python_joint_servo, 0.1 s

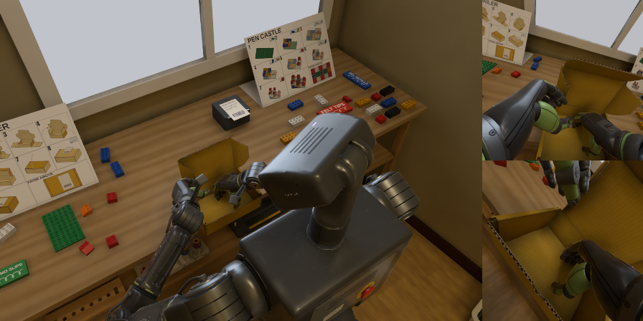R joints 23 17 -38 104 16 -74 21, 478 -60 18, 2 1 -100, 93 38 2, 53, tips 15 14 124, 21 81 125, 5 82 126, -13 82 122, -28 84 109. L joints 30 34 -51 122 10 -62 105, 485 30 147, 28 -72 -64, -93 -36 0, 28, tips 15 -24 125, 21 -65 124, 4 -69 125, -13 -70 122, -28 -72 109. Torso joints 405. Base. Camera -213 334 1082, 57 -37 -73, -55 -84 0
right.servo_j([0.394, 0.303, -0.664, 1.819, 0.276, -1.293, 0.361])
right.gripper.move(0.053)
right.move_thumb(0.015, 0.014, 0.124)
right.move_index(0.021, 0.081, 0.125)
right.move_middle(0.005, 0.082, 0.126)
right.move_ring(-0.013, 0.082, 0.122)
right.move_little(-0.028, 0.084, 0.109)
left.servo_j([0.531, 0.598, -0.885, 2.126, 0.183, -1.078, 1.835])
left.gripper.move(0.028)
left.move_thumb(0.015, -0.024, 0.125)
left.move_index(0.021, -0.065, 0.124)
left.move_middle(0.004, -0.069, 0.125)
left.move_ring(-0.013, -0.070, 0.122)
left.move_little(-0.028, -0.072, 0.109)
torso.move(0.405)
base.move(0.000, 0.000, 0.000)

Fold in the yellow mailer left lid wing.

right.servo_j([0.387, 0.304, -0.666, 1.814, 0.271, -1.279, 0.362])
right.gripper.move(0.051)
right.move_thumb(0.016, 0.015, 0.124)
right.move_middle(0.004, 0.081, 0.125)
right.move_little(-0.027, 0.084, 0.109)
left.servo_j([0.535, 0.534, -0.891, 2.107, 0.123, -1.150, 1.859])
left.move_index(0.021, -0.067, 0.125)
left.move_middle(0.003, -0.069, 0.126)
left.move_ring(-0.013, -0.071, 0.122)
